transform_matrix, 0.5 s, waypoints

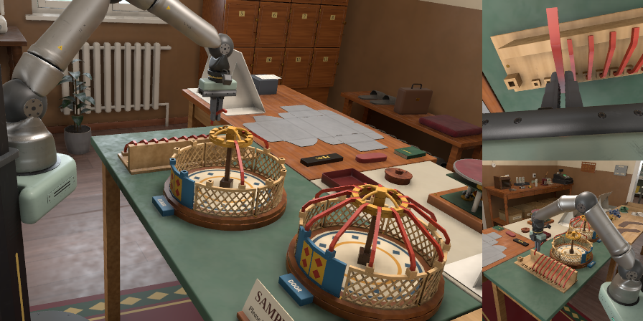R 449 -397 122, 1 0 -100, -58 82 -1, 6. Base. Camera -963 -712 596, 91 14 -39, 19 -98 10
matrix: -0.816 -0.578 0.005 0.449 -0.578 0.816 -0.003 -0.397 -0.003 -0.005 -1.000 0.122; gripper: 0.006
base: 0.000 0.000 0.000

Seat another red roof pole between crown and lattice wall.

matrix: -0.899 -0.438 0.003 0.319 -0.438 0.899 0.001 -0.441 -0.003 0.000 -1.000 0.166; gripper: 0.000
